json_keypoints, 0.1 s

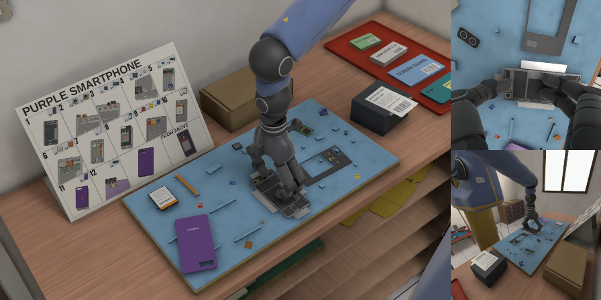R 629 -18 32, 2 0 -100, -100 7 -2, 55, tips 0 -38 163, 15 39 166, -15 39 167. Camera -46 645 1034, 58 -45 -68, -67 -74 -8
{"arm": {"points": [627.5, -17.8, 152.4, 666.7, -20.4, 33.0, 592.3, -15.0, 31.8], "thumb": [0.0, -38.0, 162.5], "index": [15.2, 39.4, 165.6], "middle": [-15.2, 38.8, 166.6]}}

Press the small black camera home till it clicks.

{"arm": {"points": [627.3, -17.7, 158.6, 667.4, -20.4, 38.8, 589.0, -14.8, 38.3], "thumb": [0.0, -42.6, 166.8], "index": [15.2, 38.8, 167.7], "middle": [-15.2, 38.5, 165.9]}}
